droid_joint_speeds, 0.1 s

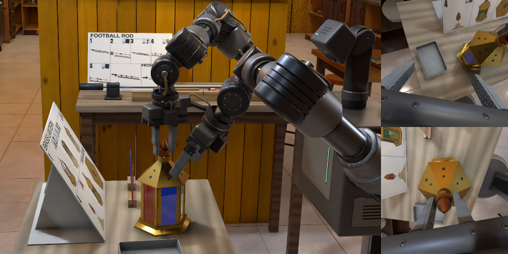R joints 134 12 -116 95 -71 41 60, 511 -112 1037, 0 0 -100, -94 -35 0, 34. L joints 130 26 -93 126 -70 6 -15, 480 79 1064, 46 -28 -84, -53 -85 0, 110. Torso joints 604. Camera 683 1446 1559, -15 -95 -28, -99 15 3

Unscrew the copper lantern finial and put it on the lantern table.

[0.03, 0.00, -0.05, 0.00, 0.06, 0.02, 2.23, 0.70, 0.00, 0.00, 0.00, 0.00, 0.00, 0.01, 0.00, 0.00, -0.002]
